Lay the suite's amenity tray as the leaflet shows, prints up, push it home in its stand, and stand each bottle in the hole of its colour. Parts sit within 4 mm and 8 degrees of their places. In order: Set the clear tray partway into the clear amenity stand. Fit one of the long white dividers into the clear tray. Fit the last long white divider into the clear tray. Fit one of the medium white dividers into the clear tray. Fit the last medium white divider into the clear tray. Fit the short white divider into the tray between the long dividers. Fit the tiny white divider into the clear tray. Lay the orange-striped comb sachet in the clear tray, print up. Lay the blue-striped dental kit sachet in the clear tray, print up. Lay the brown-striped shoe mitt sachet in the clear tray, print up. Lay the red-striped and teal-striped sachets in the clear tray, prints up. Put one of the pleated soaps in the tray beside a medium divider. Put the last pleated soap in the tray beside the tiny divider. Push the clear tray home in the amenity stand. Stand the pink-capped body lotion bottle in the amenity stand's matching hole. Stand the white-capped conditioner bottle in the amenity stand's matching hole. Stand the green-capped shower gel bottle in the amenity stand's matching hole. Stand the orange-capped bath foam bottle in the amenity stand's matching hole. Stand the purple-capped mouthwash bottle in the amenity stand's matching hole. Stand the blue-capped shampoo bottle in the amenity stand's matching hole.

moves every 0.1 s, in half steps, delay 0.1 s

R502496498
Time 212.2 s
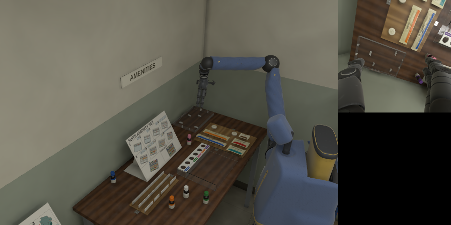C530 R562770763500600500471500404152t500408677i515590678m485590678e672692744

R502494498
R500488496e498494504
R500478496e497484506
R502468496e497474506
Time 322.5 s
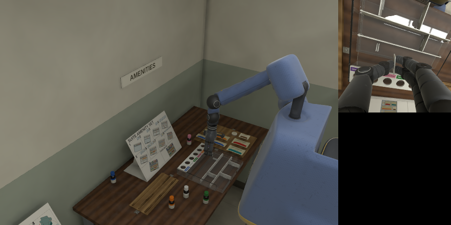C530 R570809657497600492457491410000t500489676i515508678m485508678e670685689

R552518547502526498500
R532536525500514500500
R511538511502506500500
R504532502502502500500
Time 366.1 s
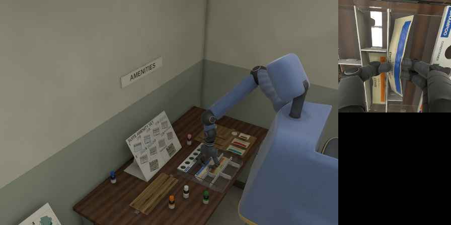C530 R562825636500600500417500556015t500480659i515518660m485518660e640689690

hold
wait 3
Rt500499500i500502500m500502500
R500496498t500492500i500508500m500508500
R500492498t500486501i500514501m500514500
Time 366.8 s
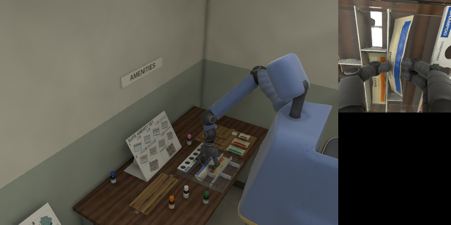C530 R562825636500600500417500556016t500480659i515518660m485518660e640689690

R500488498t500486502i500513501m500513500
R500478496t500491501i500509500
R500466496
R500456498
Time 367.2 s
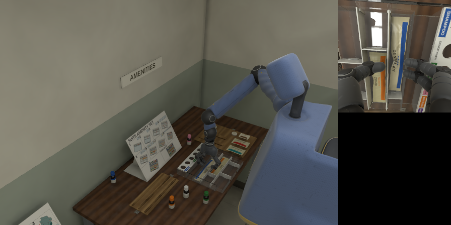C530 R562823636500600500417500556044t500465660i515532661m485532660e640688691

R502454498t500500499e518476504
R500460496e512476503
R500470498
R500484498
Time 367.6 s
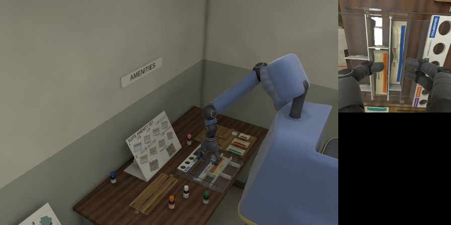C530 R562814636500600500417500556047t500464659i515534660m485533660e643683691

hold
hold
hold
hold
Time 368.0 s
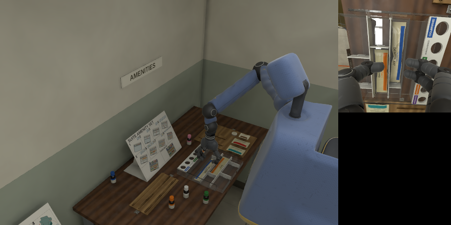C530 R562812637500600500417500556047t500464659i515534660m485533660e643682691

hold
hold
hold
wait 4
R517498515500490500500t500496505i500505506m500505506
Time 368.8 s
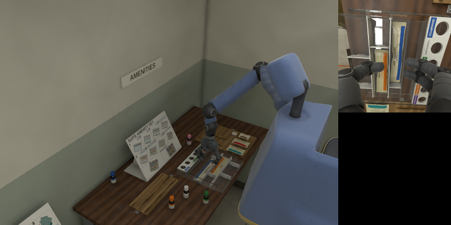C530 R562812636500600500417500556047t500464659i515534660m485533660e642682691

R533498537500480500500
R551498557500472502500t500498503i500503504
R560498567500466502500m500501501
R566498572502462500500e599494488
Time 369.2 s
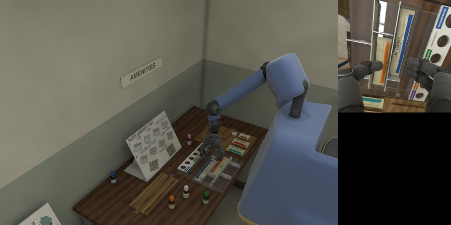C530 R570813646500600499409500542055t500461664i515539666m485539666e654682691

R564498570502462500500
R560498569502462500500t500499500
R562498572502462498500t500499501e588498481
R564500572502462498500t500499501e580498479
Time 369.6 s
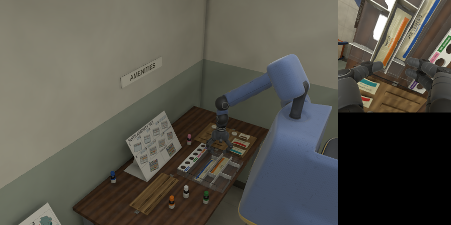C530 R585813664500600500401500511055t500461664i515539666m485539666e680681687

R564500572502462500500e580496477
R566500572502462500500
R564498572502462500500
R564498570502462500500
